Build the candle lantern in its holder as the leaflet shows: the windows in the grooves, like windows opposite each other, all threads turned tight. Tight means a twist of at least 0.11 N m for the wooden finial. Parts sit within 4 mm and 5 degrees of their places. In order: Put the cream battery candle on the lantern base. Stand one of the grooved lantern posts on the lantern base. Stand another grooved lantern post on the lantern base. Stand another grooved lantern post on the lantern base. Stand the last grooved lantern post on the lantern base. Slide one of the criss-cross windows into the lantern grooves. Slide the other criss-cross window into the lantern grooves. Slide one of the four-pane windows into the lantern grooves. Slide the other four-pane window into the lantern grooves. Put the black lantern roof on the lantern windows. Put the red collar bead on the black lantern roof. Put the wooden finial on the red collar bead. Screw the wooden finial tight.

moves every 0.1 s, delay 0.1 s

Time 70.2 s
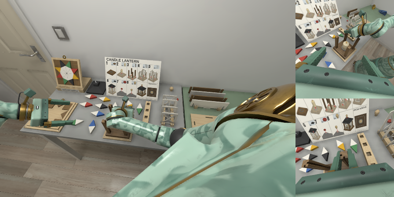C549 R471647364511561578599501486018e532608294 L412614330573557538547500412110e401570243 E462549

R500503500
hold
hold
R500501499500500500510 L499498491500496500500
L497497481500492500500
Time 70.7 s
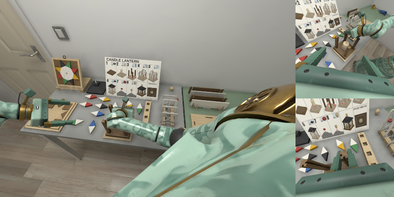C549 R471648364511561578599501486018e532608294 L412614330573557538547500412110e401570243 E462549

L495496472500489500500
R500496500 L495494469500488499500
R501486500 L496494471500489499500
R501474501 L496497475500491500500
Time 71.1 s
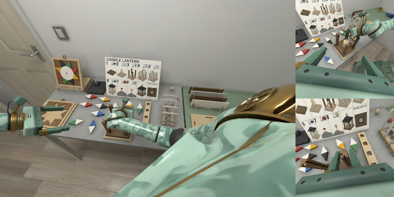C549 R471648364511561578599501486028e533608294 L411613320566558548559500419110e394579223 E462549

R503463501500499500500 L497503482500493500500
R507459503501496500500 L499508489500496499500
R515469507501490500500 L500507495
R523483512501485500500
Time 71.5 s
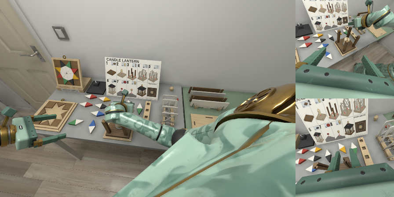C549 R472634364508561579599501489028e535609294 L409614312560558555568500426110e392583211 E462549

R527493513502482500500 L501500501500500500500
R527497513502481500500
R526499512502481500500
R526500512502481500500 L500499499
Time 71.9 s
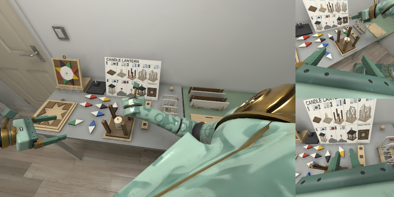C549 R482629369489559580599501513028e556606301 L409614312560557555568500427110e392583210 E462549

R527500511501481500500
R527500511501481500500
R527500511501481500500
R527500511502481500500
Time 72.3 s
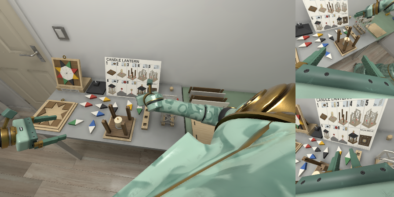C549 R493629374467557575592500540028e580593310 L409614312560557555568500426110e392583210 E462549

R528500511502481500500
R528500510501481500500
R528499511501481501500
R528499510501481501500
